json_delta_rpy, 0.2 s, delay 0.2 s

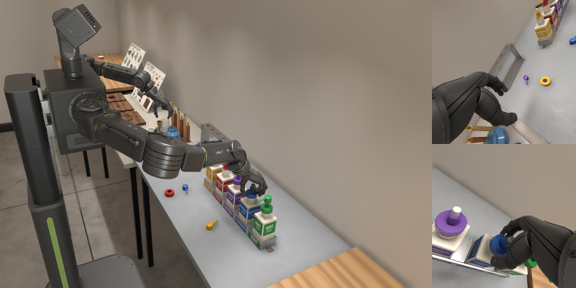R 537 -406 151, -2 0 -100, 96 -27 -1, 45, tips 13 11 105, 20 68 105, 5 68 105, -8 34 52, -18 33 47. L 453 268 203, 0 0 -100, -87 50 0, 45, tips 12 -11 104, 20 -68 105, 5 -68 106, -8 -34 55, -18 -33 50. Base. Camera -46 -1177 829, 43 78 -45, 88 -47 4

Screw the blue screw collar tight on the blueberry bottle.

{"right": {"position": {"x": 0.9, "y": -0.1, "z": -0.1}, "rotation": {"roll": -0.3, "pitch": 0.0, "yaw": 18.6}, "ring": {"ring_x": -1.0, "ring_y": -0.1, "ring_z": 1.6}, "little": {"little_x": -0.4, "little_y": 0.2, "little_z": 0.5}}, "left": {"position": {"x": 0.4, "y": 0.1, "z": -0.2}}}
